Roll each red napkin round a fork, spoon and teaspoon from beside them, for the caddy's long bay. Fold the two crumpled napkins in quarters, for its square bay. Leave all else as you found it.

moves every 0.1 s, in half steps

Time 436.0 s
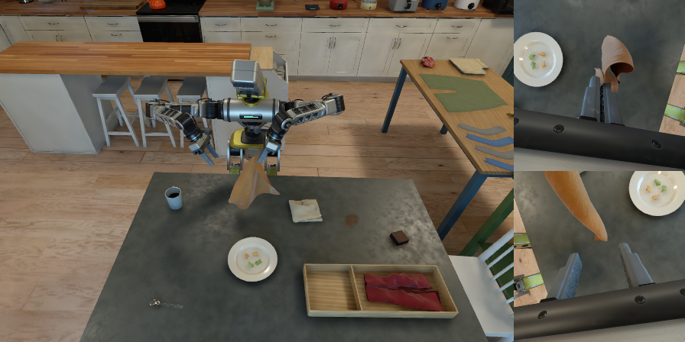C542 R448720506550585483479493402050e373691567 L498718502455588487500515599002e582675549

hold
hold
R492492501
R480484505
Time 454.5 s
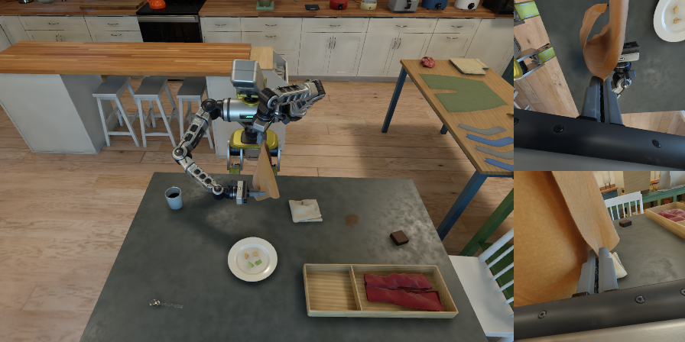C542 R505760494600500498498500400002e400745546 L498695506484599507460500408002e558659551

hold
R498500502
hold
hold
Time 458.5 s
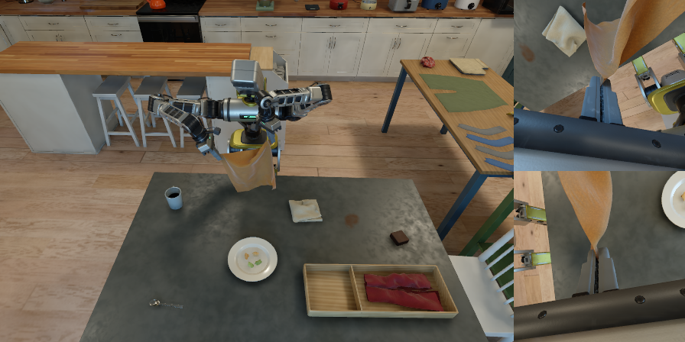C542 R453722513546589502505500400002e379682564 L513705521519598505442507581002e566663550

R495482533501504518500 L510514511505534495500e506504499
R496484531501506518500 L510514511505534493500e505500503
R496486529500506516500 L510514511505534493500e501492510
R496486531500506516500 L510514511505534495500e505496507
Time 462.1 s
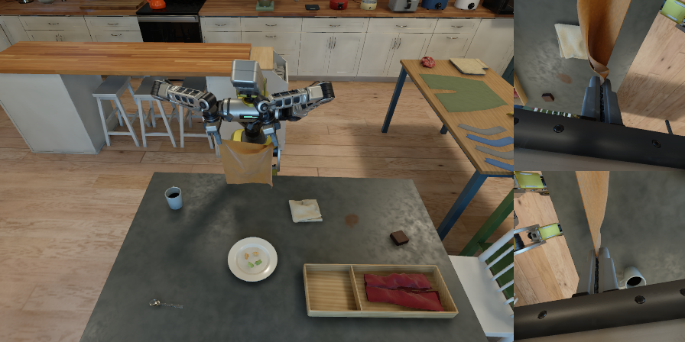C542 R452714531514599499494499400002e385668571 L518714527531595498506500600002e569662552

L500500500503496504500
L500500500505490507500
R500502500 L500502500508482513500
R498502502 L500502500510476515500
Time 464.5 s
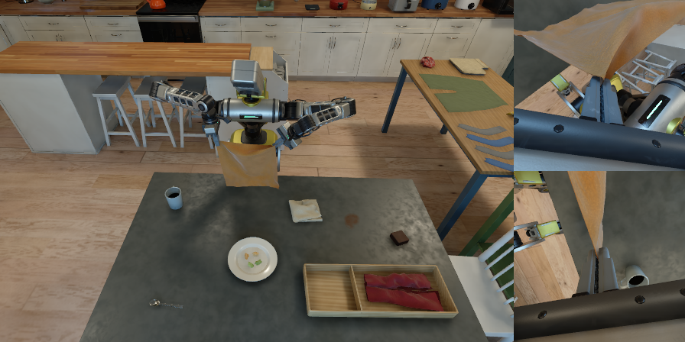C542 R449718533514599499494500400002e382670573 L516717529441575531443434549002e600686560

R498504502 L498502502512476516500
R498504502 L498502502513476518500
R498504500 L498502502513476518500
R498504500 L498502502512474516500
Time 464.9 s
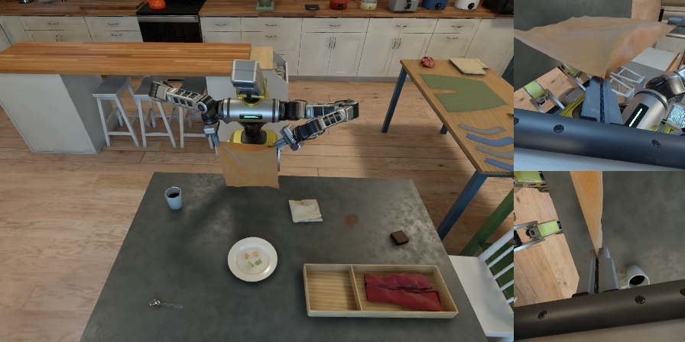C542 R449719533514599499494500400002e381671573 L515718529427563526445423532002e606692565

R498504502502500500500 L498502500510474517500
R498502502 L498502500510476517500
R498502500 L498502502512476516500
R498502500 L498502502512476516500
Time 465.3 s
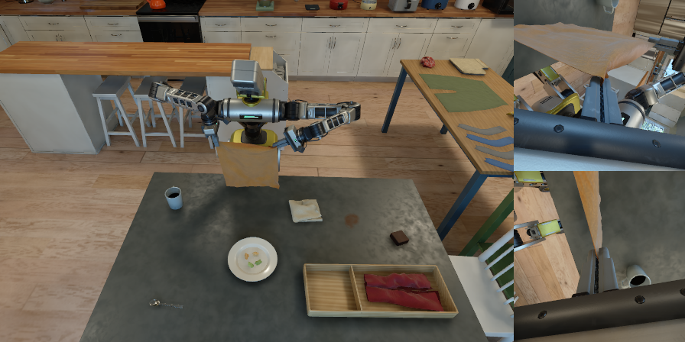C542 R449720533514599500494500400002e381671573 L515718529416552515450414514002e611699572

L500502500510480515500
L500500500506486511500
hold
hold
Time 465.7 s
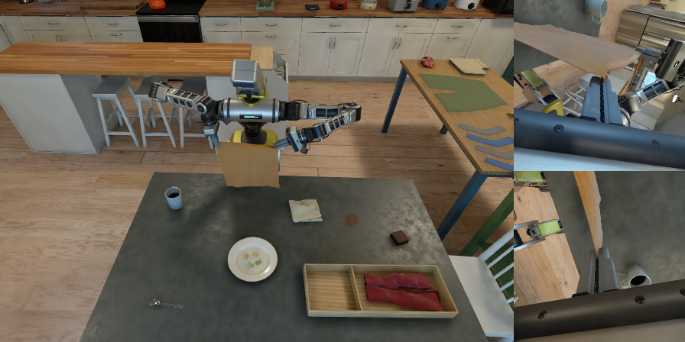C542 R449720533514599500494500400002e381671573 L515718530410544508456410505002e614703576

hold
hold
hold
hold
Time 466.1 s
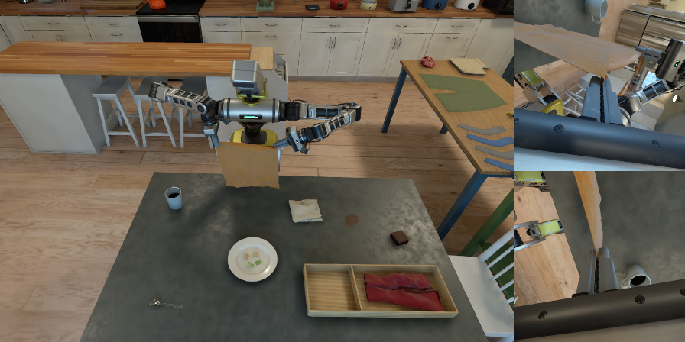C542 R449720533514599500494500400002e381671573 L515718529411544508456410505002e614703576

hold
R496510501e499498504 L498508502
R494522499 L497516505
R492532497 L493524505
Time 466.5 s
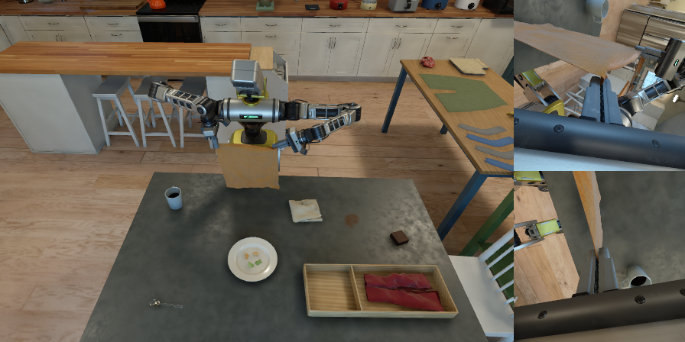C542 R448723533514599500494500400002e380672573 L514720530411544508456410505002e614703576

R489540493 L490530503
R490544489 L490532501
R490542485 L490532497
R489538477 L490530485
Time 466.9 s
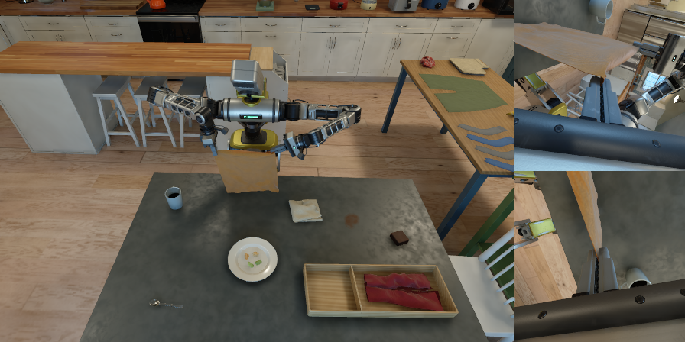C542 R445732530514599500494501400002e378676571 L512727530411544508456410505002e613704575

R490532469 L488528475
R491528465 L489526467
R491526463e508504485 L491526463
R491522463 L493526463e485512466
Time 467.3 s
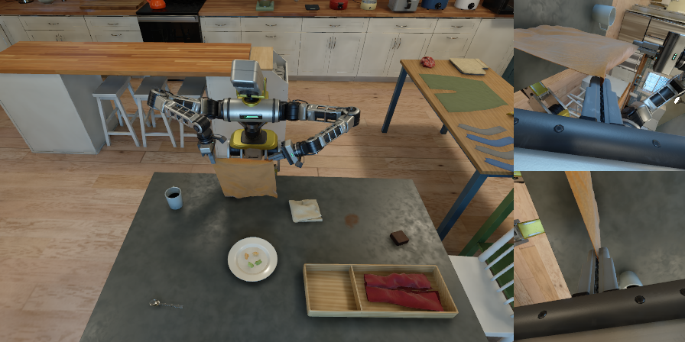C542 R443738523514599500494501400002e379678568 L509733522411544509456410505002e611704569

R493520465 L495528462e488520469
R497522464 L497530464e490522475
R497526466 L499530466e491522477
R497526466 L499532466e488524475
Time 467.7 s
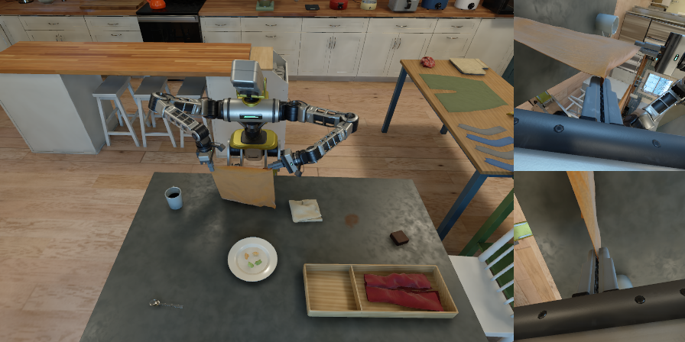C542 R442744515514599500494501400002e381680564 L509740515411544508456410505002e608708562

R498528468 L497532466e486526474
R499528468 L499532468e489526479
R499528466 L499532468e487526478
R499528468e506510487 L498534468e485528478
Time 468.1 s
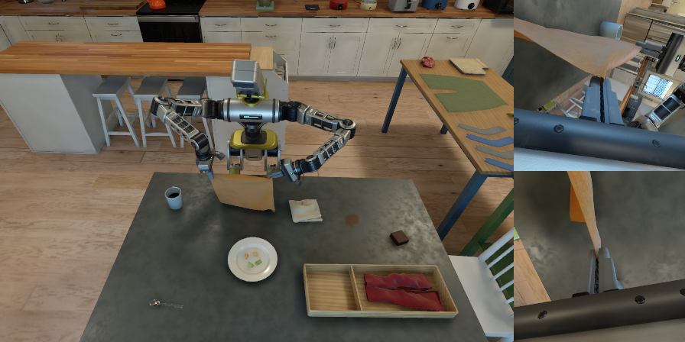C542 R442750508514599500494501400002e384683559 L508747507411544509456410505002e605714557

R498528468e511512480 L498534468e485530480
R498528468 L499532468e483532480
R499530468 L499534466
R499530468 L498534468
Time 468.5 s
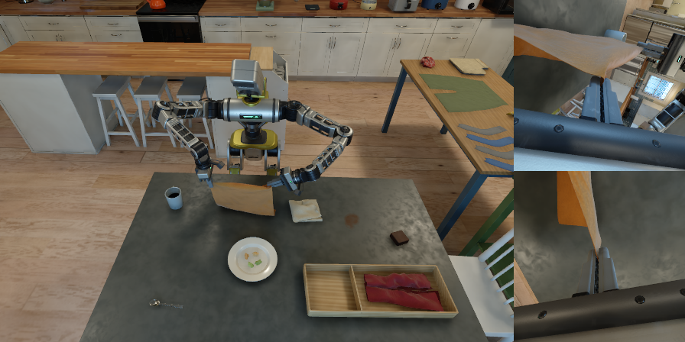C542 R441756501514599500494501400002e387685554 L508755500411544509456410505002e601721552

R498530468 L498534468e481528482
R498530468 L498534468
R498530468 L499534468
R498530468 L499532468
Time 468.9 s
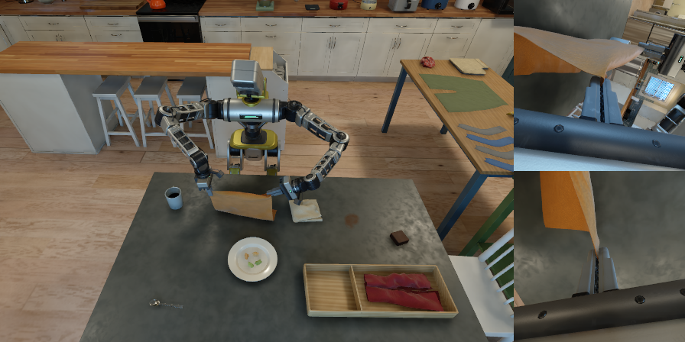C542 R441763493514599500494501400002e390690549 L507762493411544509456410505002e596726548

R499530468 L498534470e475530483
R499530468 L498534468e473532484
R500530470 L500534470502498500500
R499526476 L499526476
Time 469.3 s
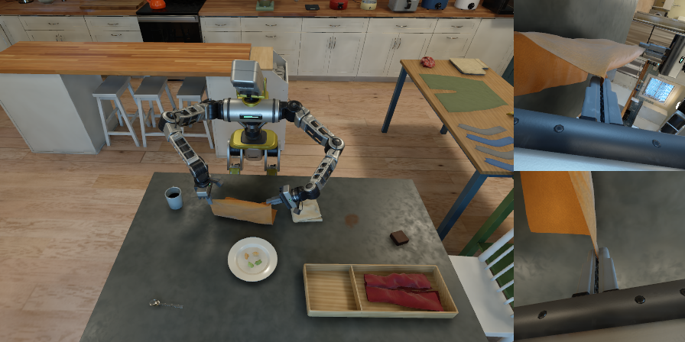C542 R441770487514599500494501400002e394695545 L507770486411544508456410504002e591732544

R499518482 L497518482
R499508490 L499510490
hold
hold
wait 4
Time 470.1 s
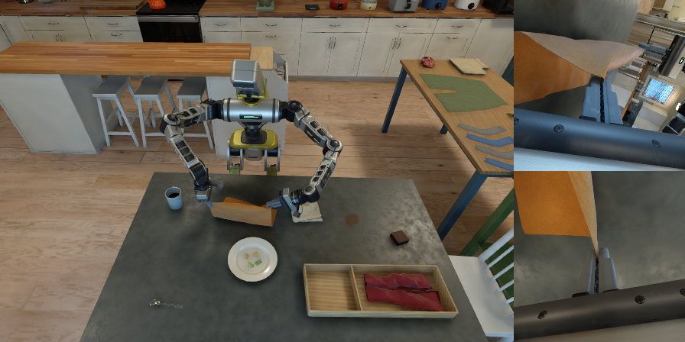C542 R440772485514599500494500400002e395696543 L507772485411544508456410504002e588733543

R501500508496502501500 L500502500500504498500
R504502518494504501500 L500504500497506496500
R508504527492504501500 L500508502497508494500
R509506533490506501500 L502512502497510492500
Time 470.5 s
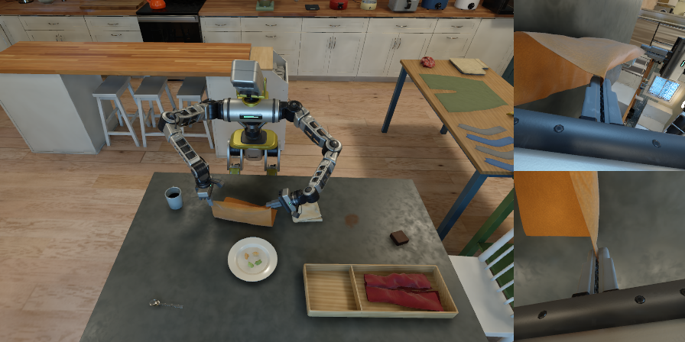C542 R441772488513599495492496400002e393695545 L507773485412547511454412507002e587733542

R509508537488506502500 L502512502497512492500
R509508537488506500500e475496520 L500512502495512491500
R511510537486506500500e476502517 L503514504495512491500
R511512537486508502500e478506515 L503516504497514490500
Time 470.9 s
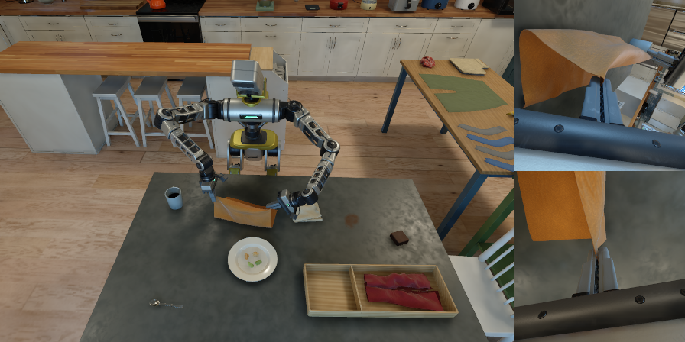C542 R444774497512598485487486402002e388693550 L507775485417553517449415515002e584732539

R513514535486508502500e481512511 L503518504497514490500
R511516533486506502500 L503518506495514491500
R510518531486506502500e489510506 L507518509494516489500
R512520531486508502500e490520501 L512518512494516489500
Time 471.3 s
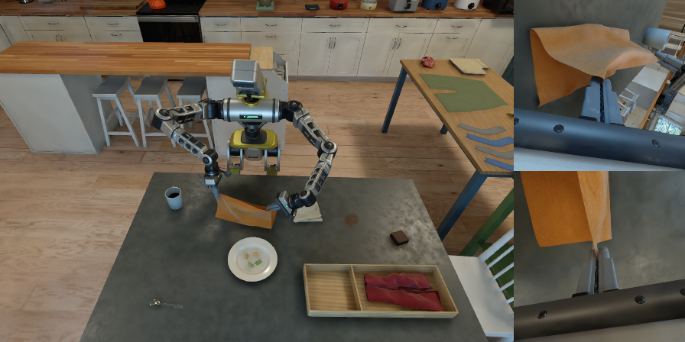C542 R446777504509596474483475405002e384695552 L508779487423559525445420524002e580731537

R512524529486506502500e497522496 L512520514493516491500
R510526527486506504500 L513522518493516491500
R510528525484506504500 L515522520495516491500
R510528525484506502500 L517520520495516491500
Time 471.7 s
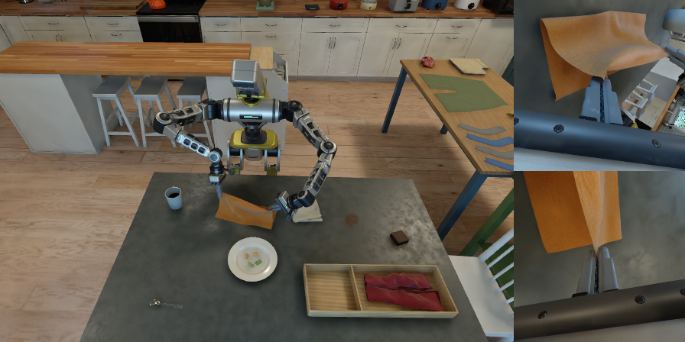C542 R449783510505593463479465409002e385699550 L511784490431566530443425534002e580731537

R510528525484506502500 L517522520494518489500
R509528523484506504500 L515524520495518491500
R511528523484506504500 L513524522495518493500
R511528523484506504500 L513526522495518493500
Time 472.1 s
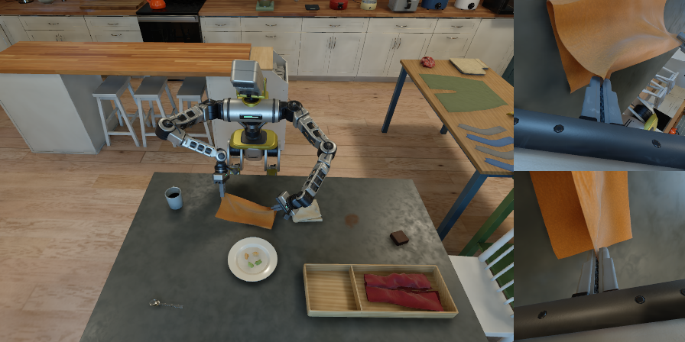C542 R451789515501588452476454415002e388706546 L515789495440572536444431545002e580731537

R509528521484506504500 L513526522495518491500e497496496
R507528519482506504500 L513526522495518491500e500492498
R506526517480504505500 L511524521495518493500
R506524515481502507500 L511524519495516495500
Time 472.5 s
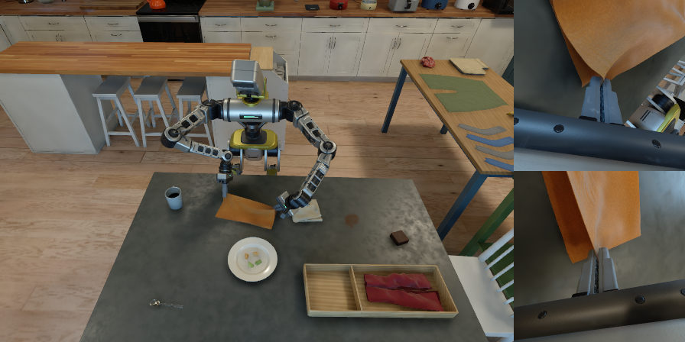C542 R453795520496581441475442422002e394715541 L518795500450577541447436555002e580731537

R503516510483502506500 L506518513495514495500
R501510504488502504500 L505512509497510496500
R500504502494502501500e515506494
Re510500497
